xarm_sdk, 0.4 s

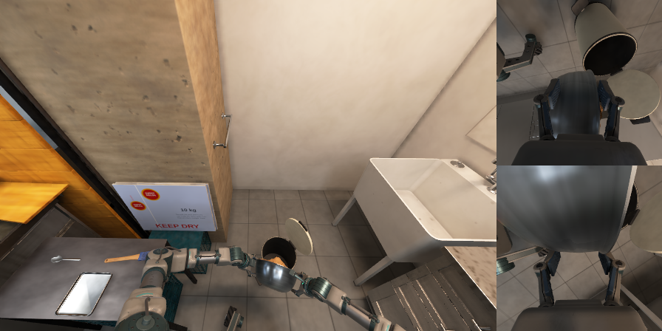R 428 -127 563, 21 32 -93, 97 -18 16, 67. L 426 103 556, 21 -40 -89, 98 15 16, 66. Base. Camera 130 29 1591, 69 26 -67, 35 -94 0
right.set_servo_cartesian([428.4, -126.8, 563.0, 170.5, -20.2, 82.6])
right.set_gripper_position(592)
left.set_servo_cartesian([426.0, 103.0, 555.9, 170.0, 24.8, 94.8])
left.set_gripper_position(585)
base.move(0.0, 0.0, 0.0)

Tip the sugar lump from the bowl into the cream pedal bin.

right.set_servo_cartesian([444.6, -108.8, 563.9, 173.7, -22.9, 78.9])
right.set_gripper_position(513)
left.set_servo_cartesian([448.4, 82.9, 557.2, 173.4, 27.4, 97.2])
left.set_gripper_position(509)
